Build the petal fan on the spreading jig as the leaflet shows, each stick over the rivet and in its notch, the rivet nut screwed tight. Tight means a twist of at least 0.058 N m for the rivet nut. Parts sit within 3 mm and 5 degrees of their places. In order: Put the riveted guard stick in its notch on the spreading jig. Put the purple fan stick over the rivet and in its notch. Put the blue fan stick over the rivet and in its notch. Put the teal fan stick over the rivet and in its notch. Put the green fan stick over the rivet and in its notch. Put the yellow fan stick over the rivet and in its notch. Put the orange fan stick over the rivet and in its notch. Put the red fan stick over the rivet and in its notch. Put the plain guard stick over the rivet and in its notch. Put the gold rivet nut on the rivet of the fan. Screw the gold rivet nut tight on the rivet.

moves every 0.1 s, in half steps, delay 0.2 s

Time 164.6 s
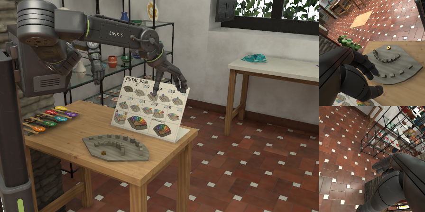C521 R508584506500600500585500553081t513490603i518589604m503590605r489590602l476588586e427526454 L416630673499600498462501592019t513476605i520445605m505445605r492466556l482467550e341565684

L379582527500550500500
L371586522500552500500
L363590518500552502500
L357592513500552500500
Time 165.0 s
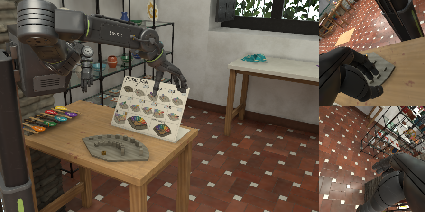C521 R508584506500600500585500553081t513490603i518589604m503590605r489590602l476588586e427526454 L399643678500600498488502599019t513476605i520445605m505445605r492466556l482467550e337567683

L350598507500550502500
L346610501500550500500
L341618494500548500500
L339620488500546500500
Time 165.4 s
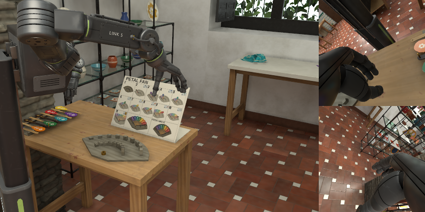C521 R508584506500600500585500553081t513490603i518589604m503590605r489590602l476588586e427526454 L376658681499600497516503599019t513476605i520445605m505445605r492466556l482467550e333568681

L343610482500542500500
L356586479500536500500
L376560478500530500500
L403532480502522500500
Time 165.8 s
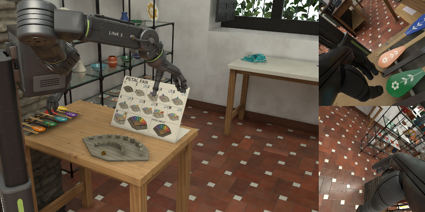C521 R508584506500600500585500553081t513490603i518589604m503590605r489590602l476588586e427526454 L352677679499600496539504592019t513476605i520445605m505445605r492466556l482467550e332571680

L429516484502516500500
L459504490
L480502495
hold
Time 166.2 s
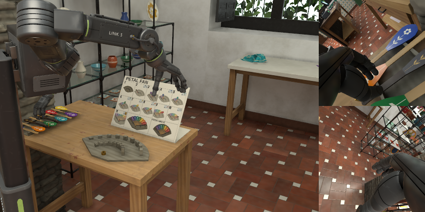C521 R507584506500600500585500553081t513490603i518589604m503590605r489590602l476588586e427526454 L336683677499600497550503586019t513476605i520445605m505445605r492466556l482467550e330572679

hold
hold
L502524498
L502548498498500502500
L502556498
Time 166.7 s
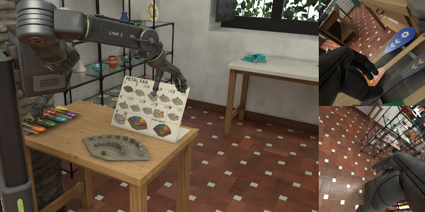C521 R508584506500600500585500553081t513490603i518589604m503590605r489590602l476588586e427526454 L335683676499600497551503586019t513476605i520445605m505445605r492466556l482467550e329572678

L502546500
L502530500
L500518500
hold
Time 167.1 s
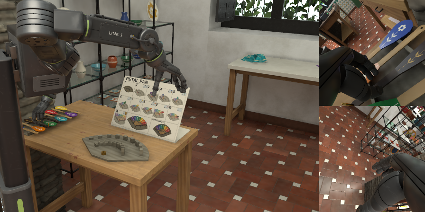C521 R508584506500600500585500553081t513490603i518589604m503590605r489590602l476588586e427526454 L335690676498600496551505586019t513476605i520445605m505445605r492466556l482467550e335578680

hold
hold
L500500498
hold
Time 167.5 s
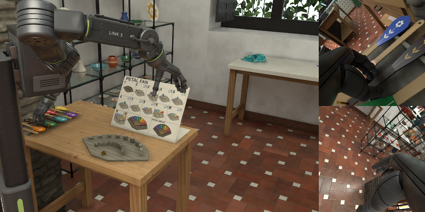C521 R508584506500600500585500553081t513490603i518589604m503590605r489590602l476588586e427526454 L335693676498600496551504586019t513476605i520445605m505445605r492466556l482467550e336580680

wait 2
Lt500497500i500501500m500503500
Lt500495500i500504500m500505500
Lt500495500m500505500
Lt500495500i500504500m500505500
Lt500500499i500504501m500500499
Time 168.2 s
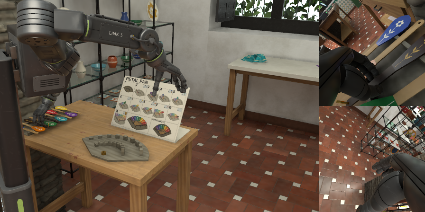C521 R508584506500600500585500553081t513490603i518589604m503590605r489590602l476588586e427526454 L335693676498600496551504586014t513474605i520446605m505448605r492466556l482467550e336580680

Lt500500499i500502500m500500499
Lt500493498i500501499m500504498r500500499
Lt501488497i499502498m499506498r500500497l501500498
Lt501487497i499503499m499507498
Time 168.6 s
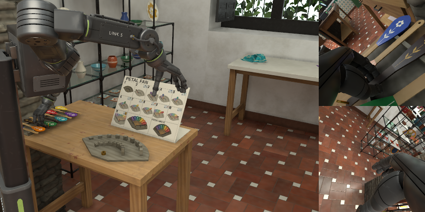C521 R508584506500600500585500553081t513490603i518589604m503590605r489590602l476588586e427526454 L335693676498600496551504586012t513474605i520450606m506449605r492466556l482467550e336580680

Li499505499r500500497l501500498
Ll500500498
Li500505498r500500498
Lr500500498l500500498
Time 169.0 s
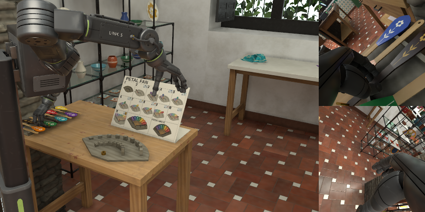C521 R508584506500600500585500553081t513490603i518589604m503590605r489590602l476588586e427526454 L335693676498600496551504586010t513471605i519448605m505450606r492466553l482467548e336580680

hold
Lr500500498l501499498
L500496500
L500492500
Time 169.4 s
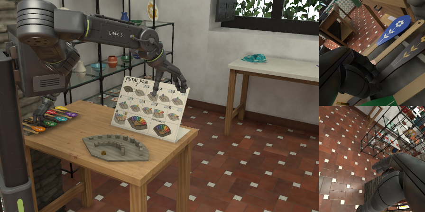C521 R508584506500600500585500553081t513490603i518589604m503590605r489590602l476588586e427526454 L335693676498600496551504586010t513472605i520449605m505450606r492467550l482467545e336580680

L500482500r500499498l500499499
L498470498
L508458498500502500500
L528450494500506500500
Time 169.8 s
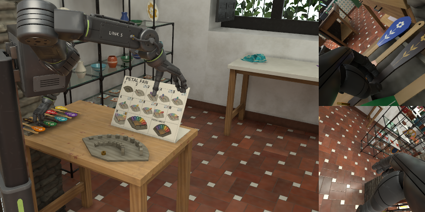C521 R508584506500600500585500553081t513490603i518589604m503590605r489590602l476588586e427526454 L335691676498600496551504586010t513472605i520449605m505450606r492466548l482465544e336579680

L556452493500510500500
L583456487500514500500
L615466481500520500500
L642476469500526500500
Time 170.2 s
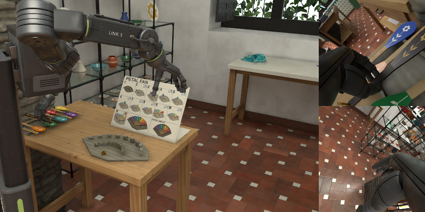C521 R507584506500600500585500553081t513490603i518589604m503590605r489590602l476588586e427526454 L340684676498600497554504584010t513472605i520449605m505450606r492466548l482465543e332574679

L662486458500530500500
L669492446500530500500
L668496434502530500500
L666498422502530500500
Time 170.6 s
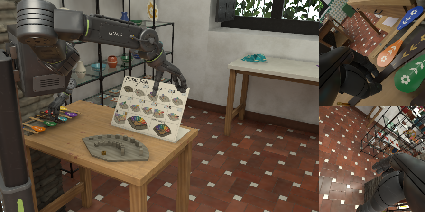C521 R508584506500600500585500553081t513490603i518589604m503590605r489590602l476588586e427526454 L362680671497600497565504576010t513472605i520449605m505450606r492466548l482465543e338576682

L659500412500528500500e645542505
L654500400500526500500e662534496
L644500391500524500500e673526483
L637504381500524500500e666530468
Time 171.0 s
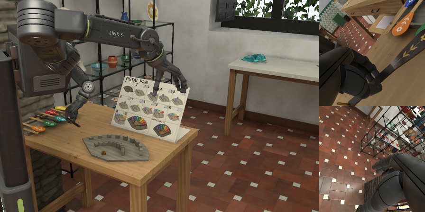C521 R508584506500600500585500553081t513490603i518589604m503590605r489590602l476588586e427526454 L388680658496600498577504564010t513472605i520449605m505450606r492466548l482465543e357584684

L628508372500522500500e661532450
L620516362500520500500e660534430
L606520365500516500500e645536419
L588524374500514500500e621538414
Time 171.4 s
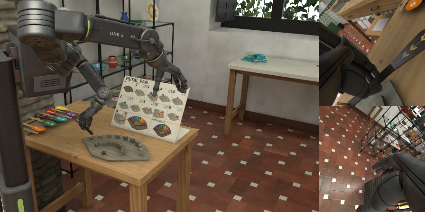C521 R508584506500600500585500553081t513490603i518589604m503590605r489590602l476588586e427526454 L410681639495600499584505554010t513472605i520449605m505450606r492466548l482465543e384589680

L568522394500510498500e589536422
L549518415500508498500
L531512442t500489497m500507497r500499499l500500499
L514508467
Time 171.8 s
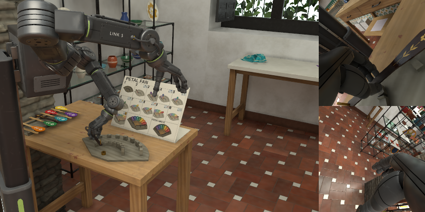C521 R508584506500600500585500553081t513490603i518589604m503590605r489590602l476588586e427526454 L424685620494600500588505547010t513472605i520449605m505450606r492466548l482465543e405595666

hold
hold
hold
hold
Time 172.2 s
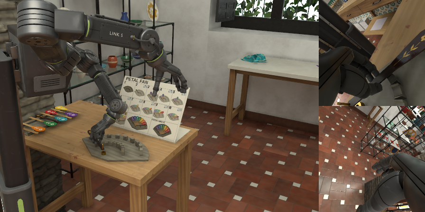C521 R508584506500600500585500553081t513490603i518589604m503590605r489590602l476588586e427526454 L427686614495600500589505546010t513472605i520449605m505450606r492465547l482465542e410598661

hold
hold
L496498502
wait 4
L498506502500500496500
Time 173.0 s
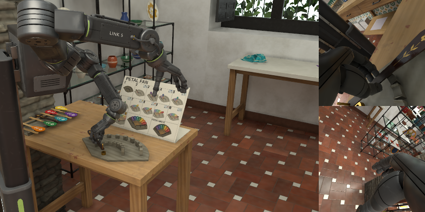C521 R508584506500600500585500553081t513490603i518589604m503590605r489590602l476588586e427526454 L427686614495600500589505546010t513472605i520449605m505450606r492465547l482465542e409598661

L500512504498500492500
L500516504
L498518504498500494500
L498518502
L498516500
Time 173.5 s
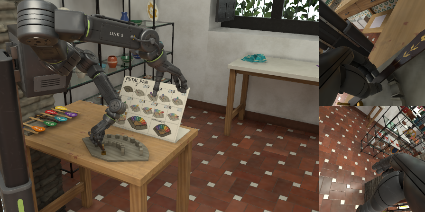C521 R508584506500600500585500553081t513490603i518589604m503590605r489590602l476588586e427526454 L428688614498600499589503546010t513472605i520449605m505450606r492465547l482465542e409598661

L498510500
hold
hold
hold
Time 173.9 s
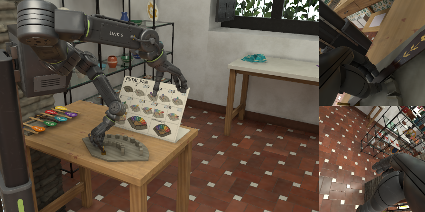C521 R508584506500600500585500553081t513490603i518589604m503590605r489590602l476588586e427526454 L428690615499600499589502546010t513472605i520449605m505450606r492465547l482465542e408600660

Lt500492497i499503499m500505497r500499500
L498500500t500497499i500501500m500502499
Lt500501500i500499500m500499500r500501500
Lt500501500i500499500m500498500r500501500
Lt500502500i500498500m500498500
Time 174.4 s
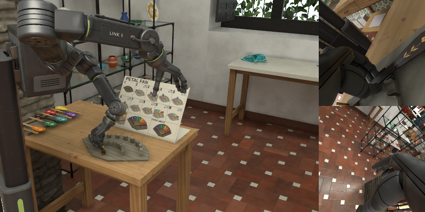C521 R508584506500600500585500553081t513490603i518589604m503590605r489590602l476588586e427526454 L428691615499600499589502546010t513473605i520449605m506450605r492464547l482465542e408600660

L496500500t500502500i500497500m500498500
Lt500503500i500496500m500497500
Lt500503500i500498500m500497500r500500502l500502502
Lt500502500r500501505l500502504
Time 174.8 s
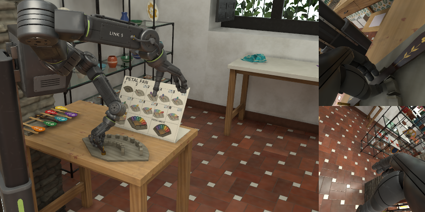C521 R508584506500600500585500553081t513490603i518589604m503590605r489590602l476588586e427526454 L428691614499600499589502546015t513475605i520447605m506447605r492465547l482465542e408600660

Lr500501504l500501503
Lt500499500l500500505
L498500500r499499503
Lr500500504
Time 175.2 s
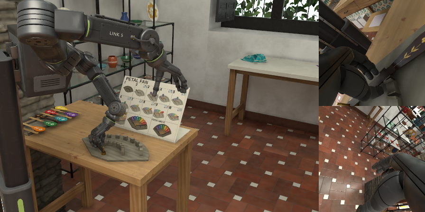C521 R508584506500600500585500553081t513490603i518589604m503590605r489590602l476588586e427526454 L428691614499600499589502546020t513477605i520444605m506445605r492466551l482467546e408600660

Lr500500503
Ll501500501
L498498500
L498496500
